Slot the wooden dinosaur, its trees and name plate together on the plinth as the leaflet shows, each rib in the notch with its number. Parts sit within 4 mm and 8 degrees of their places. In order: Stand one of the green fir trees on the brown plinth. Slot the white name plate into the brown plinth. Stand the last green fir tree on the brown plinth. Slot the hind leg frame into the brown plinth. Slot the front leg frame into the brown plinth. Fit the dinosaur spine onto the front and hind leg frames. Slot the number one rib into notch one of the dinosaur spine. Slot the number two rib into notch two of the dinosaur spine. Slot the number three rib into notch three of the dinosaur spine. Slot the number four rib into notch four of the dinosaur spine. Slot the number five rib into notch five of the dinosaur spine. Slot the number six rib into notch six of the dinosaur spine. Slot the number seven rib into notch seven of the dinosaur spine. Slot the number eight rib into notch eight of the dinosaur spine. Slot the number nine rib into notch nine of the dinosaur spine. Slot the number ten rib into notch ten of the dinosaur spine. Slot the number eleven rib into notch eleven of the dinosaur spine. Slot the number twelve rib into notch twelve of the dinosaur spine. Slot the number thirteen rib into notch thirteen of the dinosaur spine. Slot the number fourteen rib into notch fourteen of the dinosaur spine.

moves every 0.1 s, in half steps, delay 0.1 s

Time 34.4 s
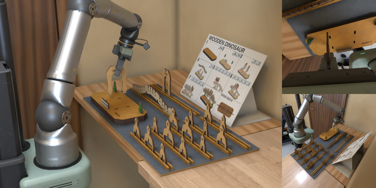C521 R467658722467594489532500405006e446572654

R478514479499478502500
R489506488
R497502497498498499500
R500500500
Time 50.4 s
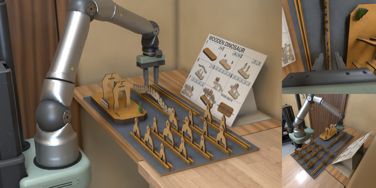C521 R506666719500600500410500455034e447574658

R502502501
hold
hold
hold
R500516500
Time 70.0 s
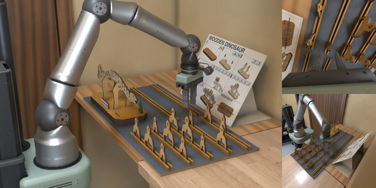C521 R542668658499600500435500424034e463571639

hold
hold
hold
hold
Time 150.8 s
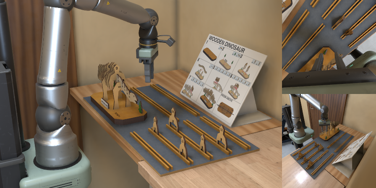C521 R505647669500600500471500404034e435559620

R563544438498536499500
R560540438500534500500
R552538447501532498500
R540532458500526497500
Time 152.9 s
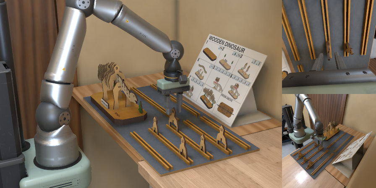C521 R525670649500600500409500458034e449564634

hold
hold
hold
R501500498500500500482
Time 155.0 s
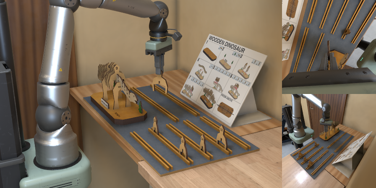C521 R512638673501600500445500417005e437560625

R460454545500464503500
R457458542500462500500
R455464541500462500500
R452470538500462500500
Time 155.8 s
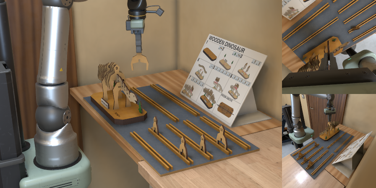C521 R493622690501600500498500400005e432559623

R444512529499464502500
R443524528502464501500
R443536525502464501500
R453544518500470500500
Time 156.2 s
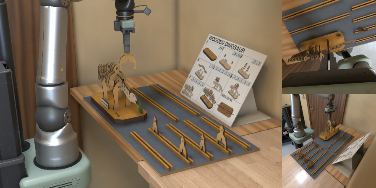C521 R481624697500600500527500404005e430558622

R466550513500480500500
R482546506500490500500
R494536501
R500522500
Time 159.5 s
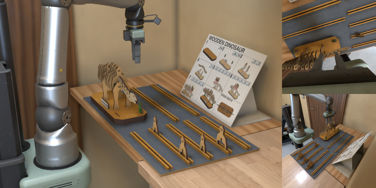C521 R494632687500600500521500402034e432558622

R584524434498528499500
R582528433498526499500e523506522
R579530433500526500500
R576532431500528500500
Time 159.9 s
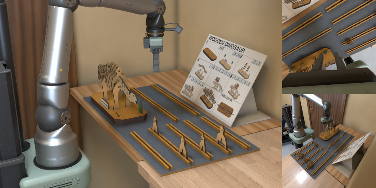C521 R515638670499600500498500400034e439560627

R577536426498528499500
R576538425500526497500
R571538424501526498500
R571536421500528500500
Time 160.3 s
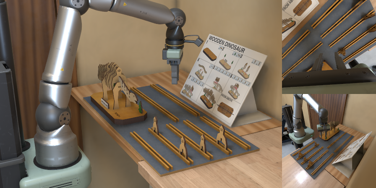C521 R531646654500600500477500403034e449563631

R570536420500528500500
R566536417498528499500
R565536416498528499500
R564536418500526500500
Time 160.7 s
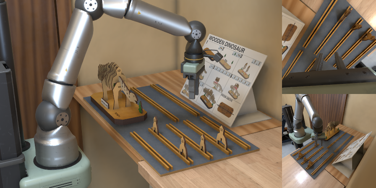C521 R544653638500600500459500409034e458567633

R562534414500526500500
R556530414500526497500e561534496
R549526423500522497500
R537522440500518500500
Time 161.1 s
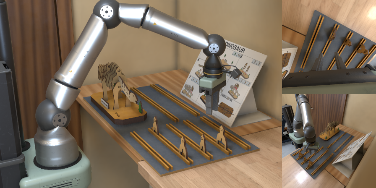C521 R558660620500600500442500419034e473574632

R523518460500512500500
R511512481498506499500
R505504494
hold
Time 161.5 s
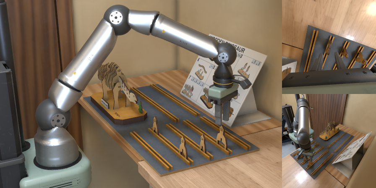C521 R564664610500600500434500425034e479579630

hold
hold
hold
R500512500500516500500
R497520500500532500500
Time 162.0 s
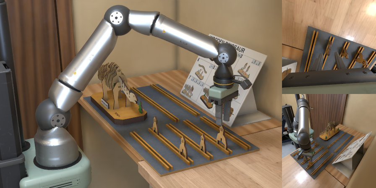C521 R564664610500600500434500425034e480579630

R499522502500536500500
R498518499500536500500
R500514500500538500500
R500508500500534500500
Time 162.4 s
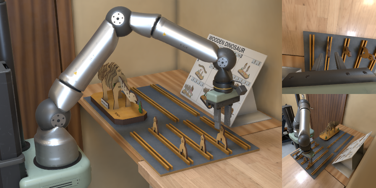C521 R564668610500600500417500444034e481581633

R500502500500520500500
hold
R500500500
R500500500500500500484
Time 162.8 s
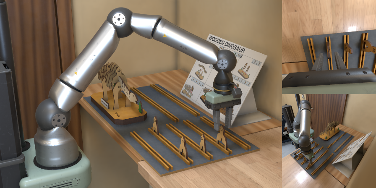C521 R564669610500600500409500458034e481582634

hold
R500500500
hold
R500500500500500500482
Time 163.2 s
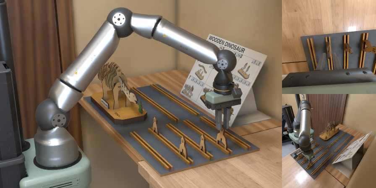C521 R564670610500600500409500458018e481582634

hold
hold
hold
R500496500
R500478500
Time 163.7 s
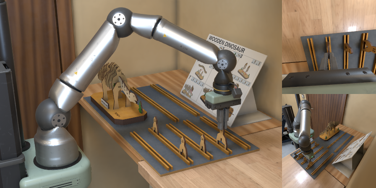C521 R564669610500600500409500458005e481582634

R497460500
R489450504500496500500
R478446510500490500500
R461444522500482500500
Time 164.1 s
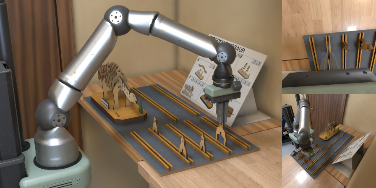C521 R563662610500600500410500457005e479579633

R442446532500474500500
R426448542500468500500
R416448547499464502500
R415450552499464502500
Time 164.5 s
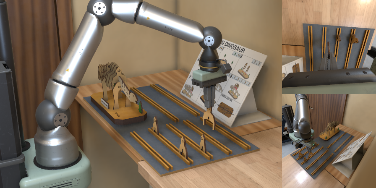C521 R551650617501600500419501441005e464569631

R417452556500464503500
R418454557502462501500
R423454558500462500500
R424456559499464502500
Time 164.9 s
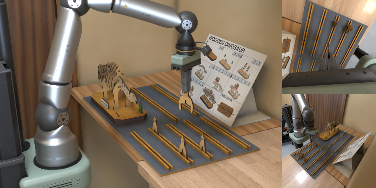C521 R532640629501600500439500421005e444560623

R425460562499464502500
R426466563502462501500
R429470566502462501500
R432476569502464501500
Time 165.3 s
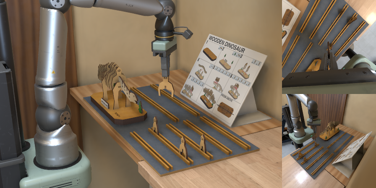C521 R516631642501600500463500407005e432557612

R434480570500464500500
R433486571500462500500
R436494574499462502500
R437504575500464503500
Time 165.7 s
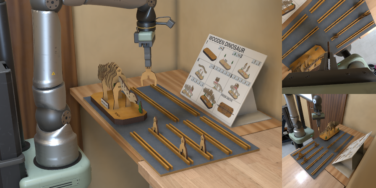C521 R501626658501600500491500400005e427557606

R440512578502464501500
R442520579500462500500
R443530580500462500500
R451538574502468501500
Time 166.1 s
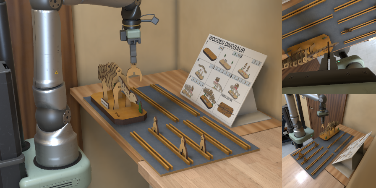C521 R488628675501600499520499402005e427557609

R459540562502472501500
R470534545500480500500
R483526530500488500500
R494514513
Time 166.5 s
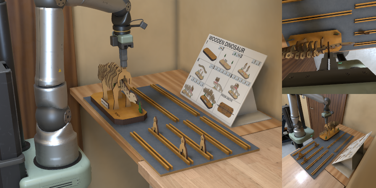C521 R478637688501600499540499408005e428557616

hold
hold
hold
R500508500
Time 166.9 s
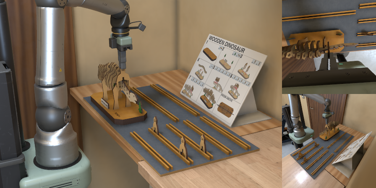C521 R478638690500600500542500409005e428557617

R500516500
R500520500
R500522500
R500520500
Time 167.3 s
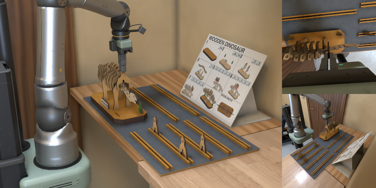C521 R478643690500600500542500409005e429558619

R502518501
R500516500
R500512500
R500506500
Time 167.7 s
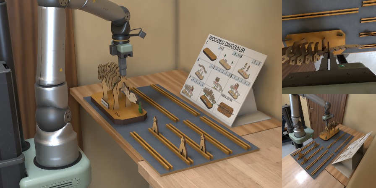C521 R478646690500600500542500409005e429558620

hold
hold
R500500500500500500510
R500500500500500500508
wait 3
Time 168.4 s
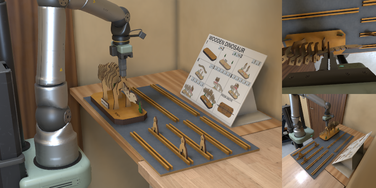C521 R478646690500600500542500409011e429558620

hold
R501486498
R503464497500502500500
R513454487500506500500
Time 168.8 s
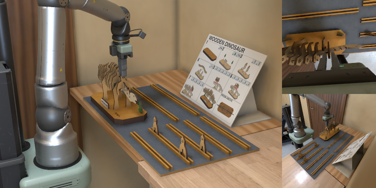C521 R478644690500600500541500409013e429558618

R527460473500512500500
R544474456500518500521
R557486438500524500500
R566498427500528500500
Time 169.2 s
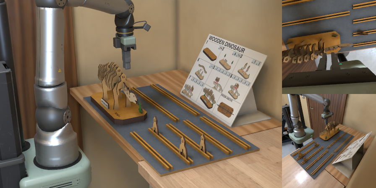C521 R483637684500600500534500406017e429557616

R567508420500530500500
R566518417500532500500
R563524415500532500500
R561528415500532500500
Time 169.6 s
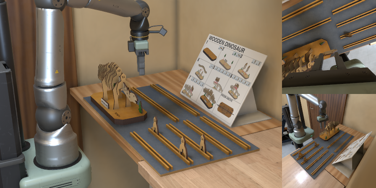C521 R498638667500600500512500401034e429557613

R558532413498532499500
R553534409498532499500
R550536409500530500500
R546538408500530500500
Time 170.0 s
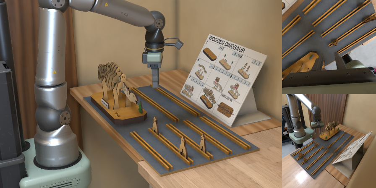C521 R510645648500600500487500401034e432557613

R544540407498532499500e526506522
R541540404498532499500
R538538404498530499500
R536538397500532500500
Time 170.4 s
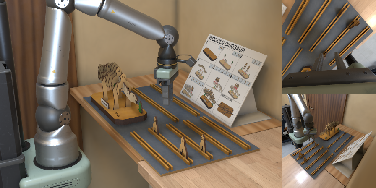C521 R521655625500600500461500408034e440559619

R533536398500532500500
R528534404498530499500
R522530414498526499500
R515524432500520500500
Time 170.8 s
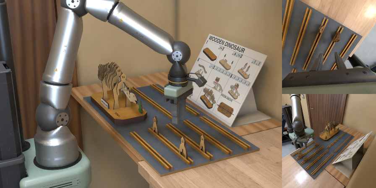C521 R527662605500600500443500418034e449561621

R510520454500512500500
R505514475498506499500
hold
R500500500500502500500
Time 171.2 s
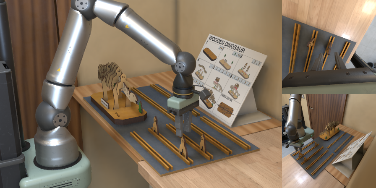C521 R530666594500600500435500424034e455564622

R500500500
hold
R500506500500508500500
R499518502500524500500
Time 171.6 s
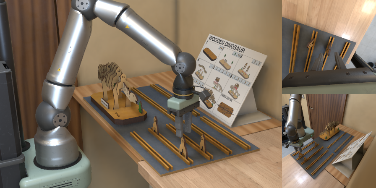C521 R530666594500600500434500425034e456564622

R500526503500534500500
R502524501500536500500
R500518500500536500500
R500512500500536500500
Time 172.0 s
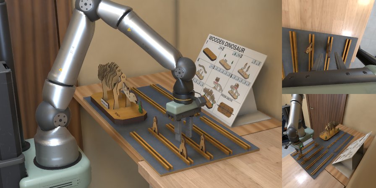C521 R530671595500600500419500441034e459565625

R499508502498528499500
hold
R500500500500502500500
hold
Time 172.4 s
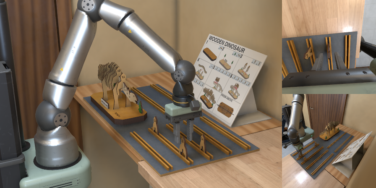C521 R530673595500600499409500458034e459566627

R500500500500500500484
hold
hold
hold
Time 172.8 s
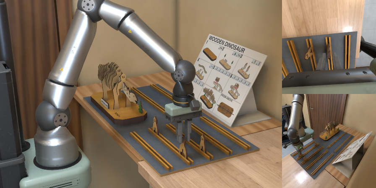C521 R530673595500600499409500458018e460566627

R500500500500500500482
hold
hold
hold
R500488500
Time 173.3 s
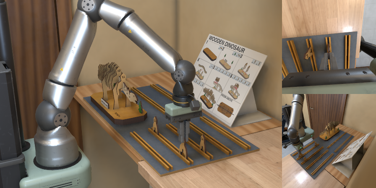C521 R530673595500600499409500458005e460566627

R500468500e484494500
R498452509500496500500
R494448529500488500500
R489448551500478500500
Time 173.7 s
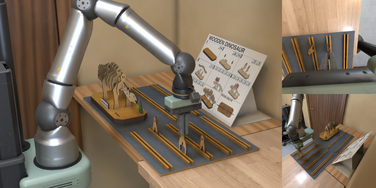C521 R529665596500600499410500456005e456565626

R482450571500470500500
R480452583502464501500
R476454584502462501500
R475456583500462500500
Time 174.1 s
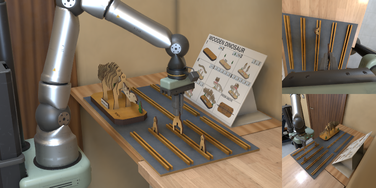C521 R526654612500600500423500436005e444560622

R470458582500462500500
R470458582500464500500
R467460580502464501500
R464462577502462501500
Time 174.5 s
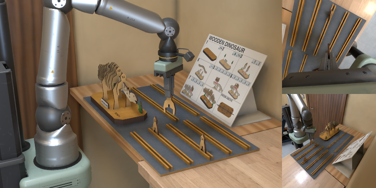C521 R518644632501600500447500415005e434558613

R463464576500462500500
R460468576499462502500
R458470575500464503500
R457474573502464501500
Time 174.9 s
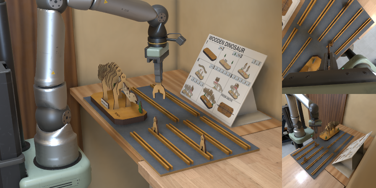C521 R511637647500600499470500405005e431557611

R454478571500462500500
R451482571500462500500
R451486571502462501500
R446494567502464501500
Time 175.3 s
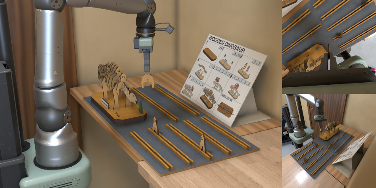C521 R499632664500600500502500400005e429557610

R445500566500464500500
R442508566500462500500
R439516564500462500500
R444524555500468500500
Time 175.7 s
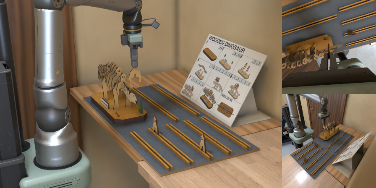C521 R488633677500600500527500404005e428557611

R457530542502476501500
R473534527502484501500
R488534511
R499524502
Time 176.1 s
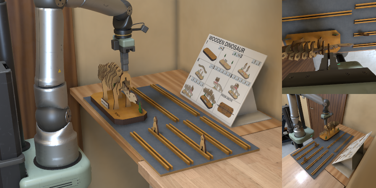C521 R480640685500600500542500409005e428557614

R501512498
hold
hold
hold
R500508500
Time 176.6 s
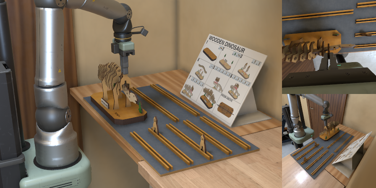C521 R480642685500600500542500409005e428557615

R500516500
R500520500
R500522500
R500520500
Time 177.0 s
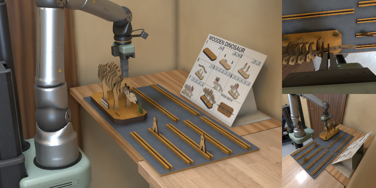C521 R480646685500600500542500409005e428557616

R500518500
R500516500
R500512500
R500506500
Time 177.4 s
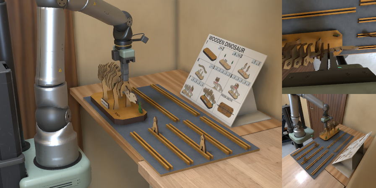C521 R480650685500600500542500409005e429558618

hold
hold
R500500500500500500510
R500500500500500500507
hold
